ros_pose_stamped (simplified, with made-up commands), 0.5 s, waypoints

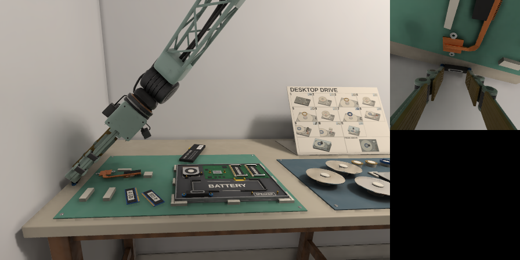R 1079 -496 32, 70 14 -71, -20 98 0, 54. Base. Camera 781 57 288, -7 -97 -25, -100 6 1
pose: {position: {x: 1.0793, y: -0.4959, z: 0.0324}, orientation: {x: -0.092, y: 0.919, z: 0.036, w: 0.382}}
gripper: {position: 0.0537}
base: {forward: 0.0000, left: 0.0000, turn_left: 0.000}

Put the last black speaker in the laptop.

pose: {position: {x: 1.0719, y: -0.4941, z: 0.0623}, orientation: {x: -0.090, y: 0.919, z: 0.039, w: 0.381}}
gripper: {position: 0.0439}
